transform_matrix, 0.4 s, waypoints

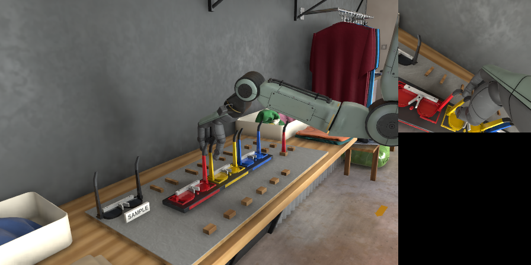R 523 273 124, 8 5 -100, 96 25 9, 14, tips 20 32 148, 20 80 150, 8 52 88, -13 49 79. Base. Camera -265 715 436, 86 -44 -26, -47 -88 -5
matrix: -0.252 0.965 0.077 0.523 0.967 0.249 0.046 0.273 0.025 0.086 -0.996 0.124; gripper: 0.014; thumb: 0.020 0.032 0.148; index: 0.020 0.080 0.150; middle: 0.008 0.052 0.088; ring: -0.013 0.049 0.079
base: 0.000 0.000 0.000

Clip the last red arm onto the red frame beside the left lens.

matrix: -0.252 0.965 0.077 0.508 0.967 0.249 0.046 0.266 0.025 0.087 -0.996 0.185; gripper: 0.023; thumb: 0.020 0.027 0.148; index: 0.019 0.085 0.150; middle: 0.008 0.052 0.089; ring: -0.013 0.049 0.080
